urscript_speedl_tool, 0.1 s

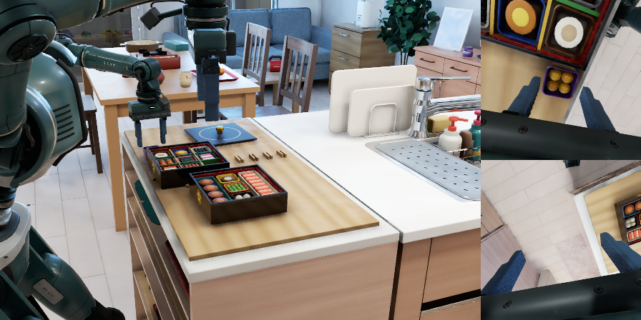R -52 231 839, 0 100 0, -17 0 99, 110. L -257 520 1471, 0 100 0, -91 0 -42, 58. Base. Camera 590, 0 37 93, 100 0 0

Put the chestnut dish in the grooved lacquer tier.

speedl(in_tool([0.000, 0.000, 0.000, 0.00, 0.00, 0.00]), a=5) # right
rq_move(0) # right
speedl(in_tool([-0.001, 0.001, 0.056, 0.00, 0.00, 0.00]), a=5) # left
rq_move(119) # left
set_base([0.000, 0.000, 0.00])
